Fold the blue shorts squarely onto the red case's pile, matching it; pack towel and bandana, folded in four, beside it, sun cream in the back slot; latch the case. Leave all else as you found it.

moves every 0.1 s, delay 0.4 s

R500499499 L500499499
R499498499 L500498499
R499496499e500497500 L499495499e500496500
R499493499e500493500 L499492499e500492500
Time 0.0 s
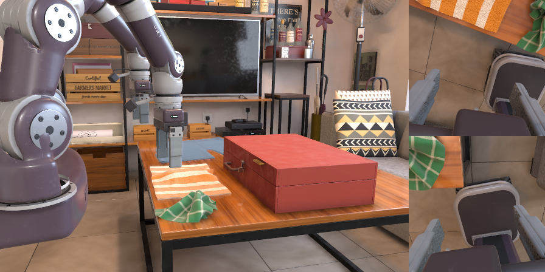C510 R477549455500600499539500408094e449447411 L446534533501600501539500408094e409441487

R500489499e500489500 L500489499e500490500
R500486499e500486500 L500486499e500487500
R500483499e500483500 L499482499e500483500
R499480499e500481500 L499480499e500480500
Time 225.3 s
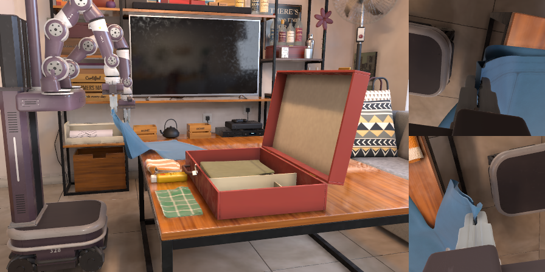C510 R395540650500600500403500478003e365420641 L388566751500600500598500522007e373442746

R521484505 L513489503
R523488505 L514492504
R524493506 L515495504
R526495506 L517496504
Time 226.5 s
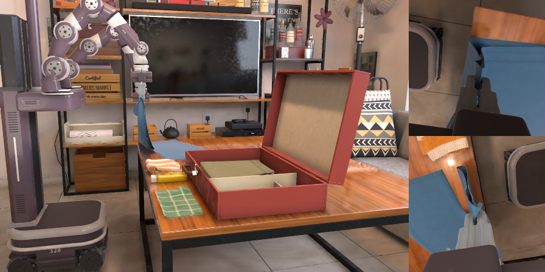C510 R426527657499600500403499478003e376423643 L408557756500600500598500522007e374440744

hold
hold
hold
hold
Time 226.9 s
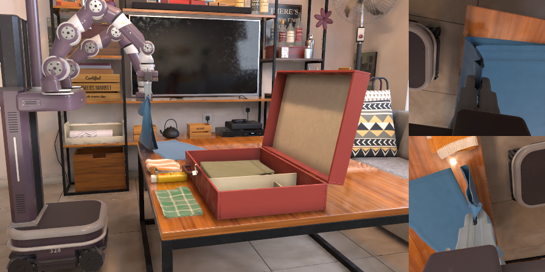C510 R432526658500600500403500478003e379426644 L411556757500600500598500522007e375441744

hold
hold
R498499499 L498499499 B501500500
R496499498 L496499498 B503501500
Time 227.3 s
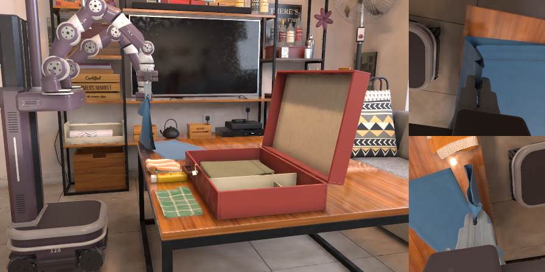C510 R431526658500600500403500478003e379426644 L411556757500600500598500522007e375441744

R495499498 L495499498 B505501500
R494499498 L494500498 B506501500
R493499497 L492499497 B507501500
R491498496 L491498496 B509501500
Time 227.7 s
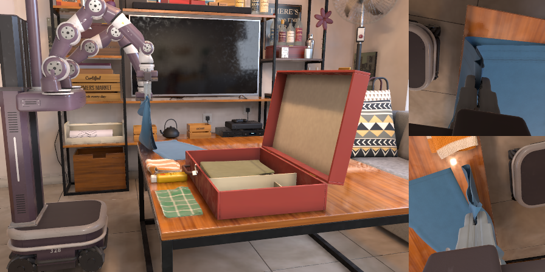C510 R431526658500600500403500478003e379426644 L411556757500600500598500522007e375441744

R489499495 L489499496 B510502500
R489499495 L489500496 B511502499
R488499495 L488499496 B512502499
R488499494 L487499495 B513502500
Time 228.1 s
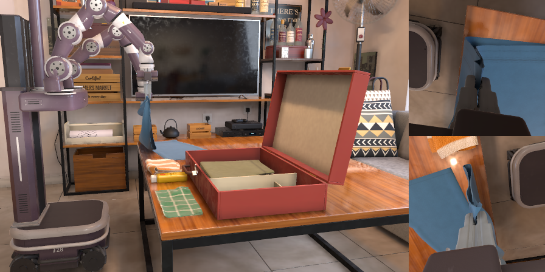C510 R431526658500600500403500478003e380425644 L411556757500600500598500522007e376440745

R486499494 L486499494 B514502500
R485498494 L485499494 B515502500
R485499494 L484499494 B515503499
R485499494 L485499494 B515503499
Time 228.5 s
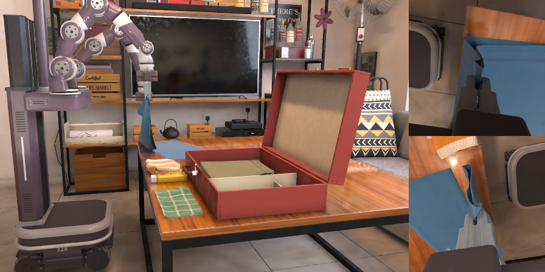C510 R431526658500600500402500478003e381423645 L411557757500600500598500522007e379438746

R484499493 L484499494 B516503500
R484499493 L484499494500499500500 B516502500
R485499493 L484499494 B516502500
R484499493 L484499493 B516503500
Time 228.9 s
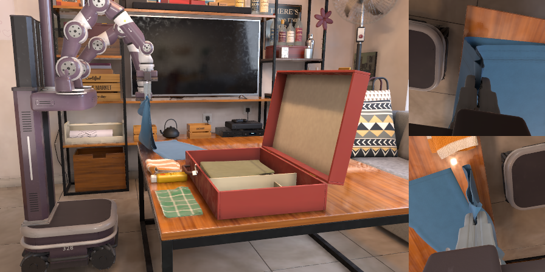C510 R431526658500600500402500478003e383421646 L411557757500600500598500521007e383436748

R484499494 L484499493 B516503499
R485499494 L484499494 B516503499
R485499494 L485499494 B515502500
R486498494 L486499495 B514502500
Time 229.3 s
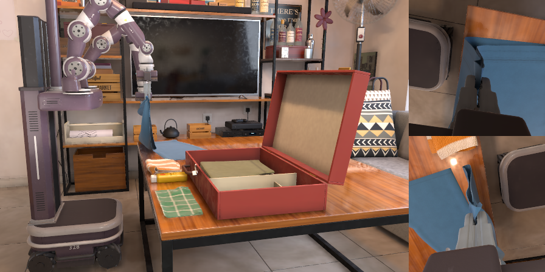C510 R431526658500600500402500478003e385419647 L411556757501600500597499522007e388434749

R487498494 L486499495 B514502500
R487499495 L487499495 B513502500
R489500495 L489499495 B512502499
R489499495 L489499496 B511502499
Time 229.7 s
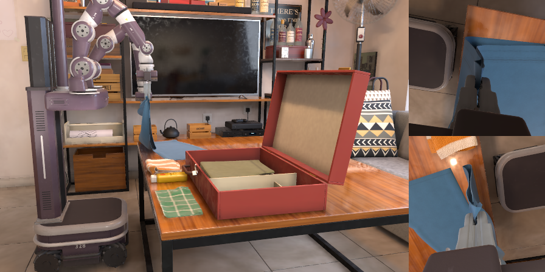C510 R431526658500600500402500478003e386417648 L411557757500600500598500522007e392432751

R490499496 L490499497 B509502500
R492499497 L491499497 B508501500
R493499497 L493499497 B507501500
R495499497 L495499497 B505501500
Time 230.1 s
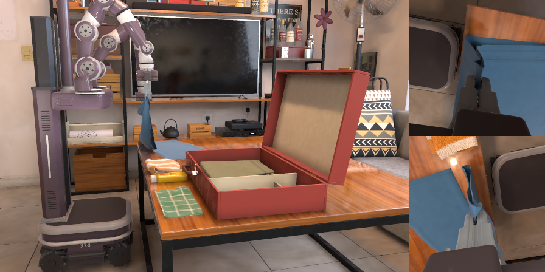C510 R431526658500600500402500478003e388416649 L411556757500600500598500522007e396431752

R496499498 L496500498 B504501500
L496499499
R498499499 L498499500
hold
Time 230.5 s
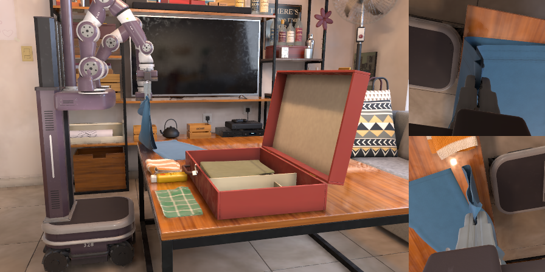C510 R431526658500600500402500478003e388415649 L411556757500600500598500522007e399431753

hold
hold
hold
hold
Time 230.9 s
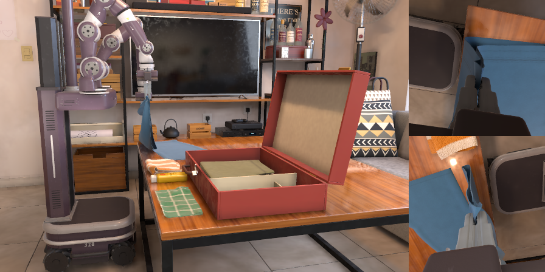C510 R431526658500600500402500478003e388415650 L411556757500600500598500522007e400431753

hold
hold
R510501502 L505500501
R520503505 L512501503
R525504506 L514502503
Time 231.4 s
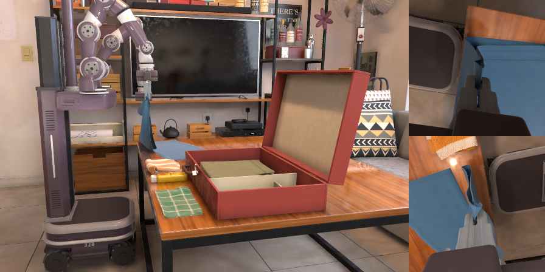C510 R431526658500600500402500478003e388415650 L411556757500600500598500522007e400431754

R525504506 L514502503
R524504506 L514502503
R523504506 L514502503
R523504506 L514502503
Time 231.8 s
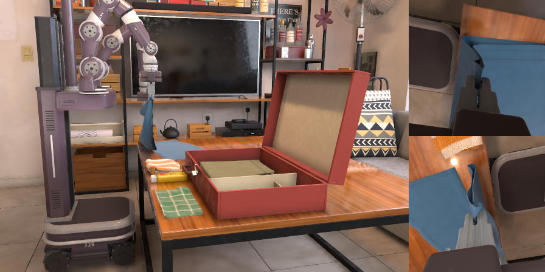C510 R437527660499600500402499478003e393416651 L414557758500600500598500522007e401431754

R524504506 L514502503
R524504506 L513502503
R524504505 L513502503
R522507505500500498500 L513504503
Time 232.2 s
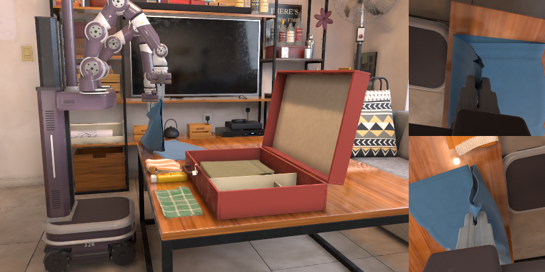C510 R448529662499600500402499478003e403419653 L421558759500600500598500522007e403433754

R520510505 L512506503
R519512505500500498500 L512507503
R520512504501500498500 L512508503
R520512504501500498500 L511508503
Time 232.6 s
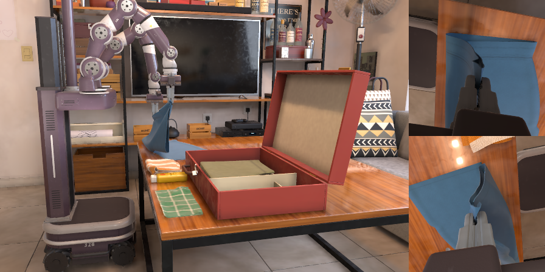C510 R459532665499600500402499478003e411424655 L427560760500600500598500522007e406436754

R519512504500500498500 L511507503
R519511505500500498500 L511507503
R519511505500500498500 L512508503
R519512504501500497500 L512508504
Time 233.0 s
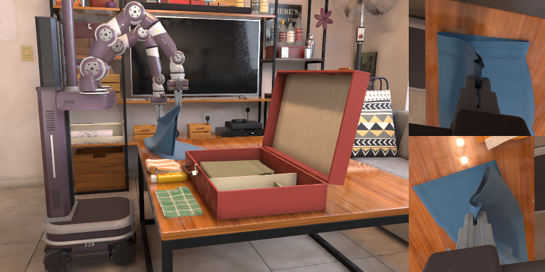C510 R468537667501600501402501478003e419429657 L433563762500600500598500522007e410440755

R519512504 L511507503
R517513504 L510507503
R515515503 L508508502
R514516503500500498500 L507509502
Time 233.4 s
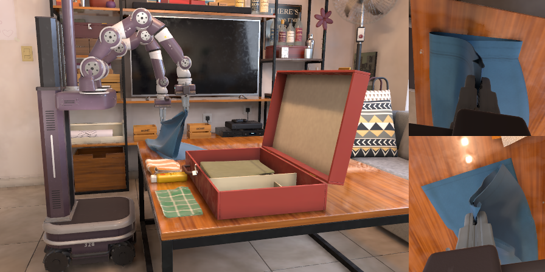C510 R477543669503600500402503478003e426436658 L438567763500600500598500522007e413444756

R513516503 L507509502
R513516503 L507509502
R513516503 L507509502
R513516503 L507509502
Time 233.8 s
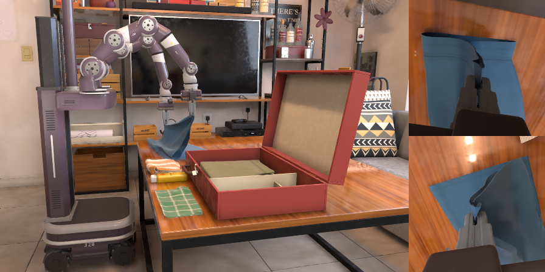C510 R485550670505600501403505478003e433443660 L442571764500600500598500522007e416449757

R513516503 L506509502
R513516503500500498500 L507508502
R513516503 L507508502
R510515502 L505507501
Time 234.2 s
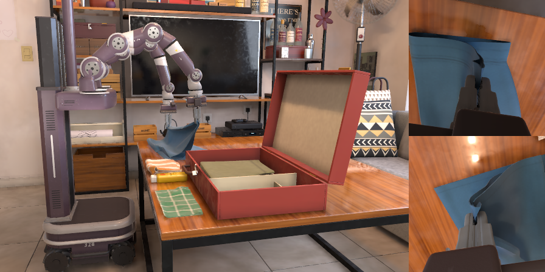C510 R491558672505600501403505478003e438451661 L446576765500600500598500522007e419454758

R507514501 L503507501
R506513501 L502506501
R506514501 L502506501
R506514502 L502505500
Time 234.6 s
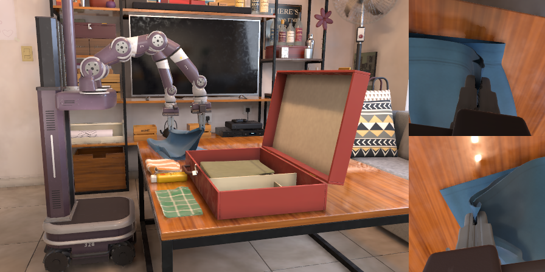C510 R497565673506600501403506478003e443459662 L449580766500600500598500522007e422459758

R506513502 L502505500
R506513501 L502506501
R506514501 L502506501
R506514501 L503505501
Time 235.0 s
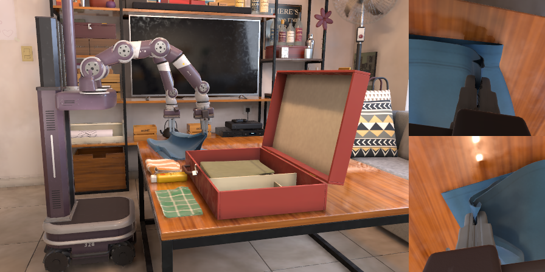C510 R500572674506600501403506478003e446467663 L451583766500600500598500522007e423462759

R505513501 L502505501
R502507500 L501503500
R500501500
hold
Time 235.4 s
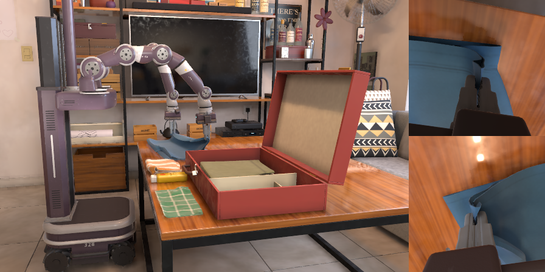C510 R503579675506600501403507478003e448474663 L452586766500600500598500522007e424465759

hold
hold
hold
L499499500
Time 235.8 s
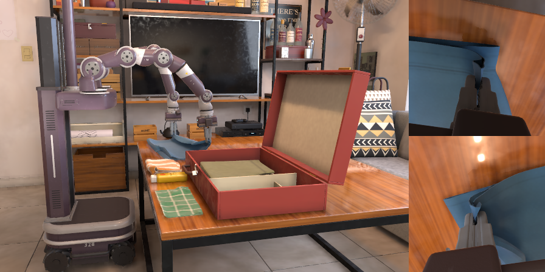C510 R504581675507600501403507478003e449478664 L453587766500600500598500522007e425467759

R500500500 L499500500500500501500
R503504503500498499500 L499502501499500503500
R505508506500497498500 L499505501499500505500
R505510507501497497500 L499506501499500505500
R505510507501498497500 L499505501499500505500
R505510507500498497500 L499505501499500505500
R506509507500497497500 L498505501499500506500
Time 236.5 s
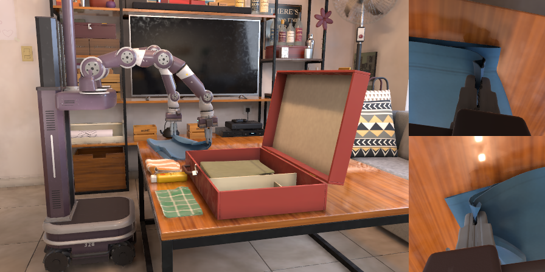C510 R505583676507600501403507476003e449480664 L453588767497600499597503522007e425468759

R506509508500497497500 L499505501499500506500
R505509507501497498500 L499505501499500505500
R504509505501497498500 L499505500498501506500
R503508503500498498500 L499504500498502507500
